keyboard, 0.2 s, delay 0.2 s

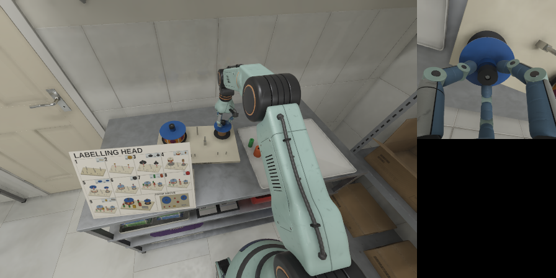R 78 601 633, 0 100 0, -100 0 1, 35, tips 0 -25 147, 22 13 147, -22 13 146. Base. Head -12 50. Camera 1564, 0 76 65, 100 0 0

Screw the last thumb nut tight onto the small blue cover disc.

> a1 q23 x2 thumb 0 2 0 index -2 -2 0 middle 2 -1 0
